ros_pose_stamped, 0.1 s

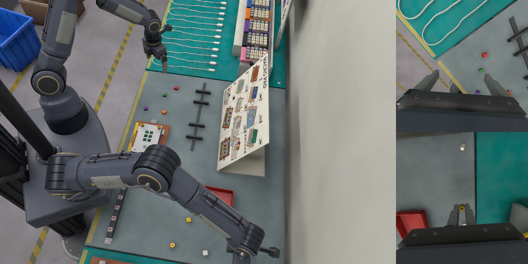R 479 -560 872, 0 0 -100, -50 -87 -1, 13. L 477 297 927, 1 0 -100, 34 -94 0, 110. Base. Camera 269 -674 1912, 21 49 -85, 93 -37 2
right_pose: {position: {x: 0.4792, y: -0.5598, z: 0.8723}, orientation: {x: -0.966, y: 0.259, z: -0.001, w: 0.003}}
right_gripper: {position: 0.0133}
left_pose: {position: {x: 0.4772, y: 0.2971, z: 0.9274}, orientation: {x: 0.985, y: 0.171, z: 0.003, w: 0.001}}
left_gripper: {position: 0.1096}
base: {forward: 0.0000, left: 0.0000, turn_left: 0.000}

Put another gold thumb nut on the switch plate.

right_pose: {position: {x: 0.4676, y: -0.5201, z: 0.8873}, orientation: {x: -0.997, y: 0.084, z: 0.000, w: 0.003}}
right_gripper: {position: 0.0002}
left_pose: {position: {x: 0.4772, y: 0.2972, z: 0.9274}, orientation: {x: 0.985, y: 0.171, z: 0.003, w: 0.002}}
base: {forward: 0.0000, left: -0.0001, turn_left: 0.001}
